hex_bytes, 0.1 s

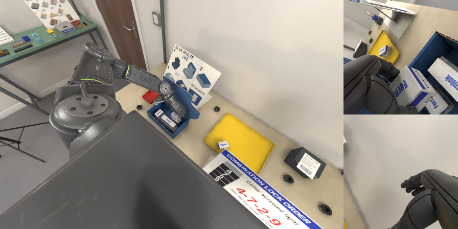R 521 294 95, 6 94 33, 19 -34 92, 81, tips 13 -10 103, 18 89 104, 3 90 105, -11 90 102, -24 88 86. L 35 625 363, 14 98 15, -70 -1 72, 44, tips 13 -10 104, 18 -67 105, 4 -67 105, -11 -67 102, -23 -71 92. Base. Head 42 60. Camera 1599, 0 87 50, 100 0 0

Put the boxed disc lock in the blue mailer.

80080080080080080000080080080080080080080080080080080080080080080080A7FB849800800800A1F800800800800800800800800800800800800800800800800800800800800
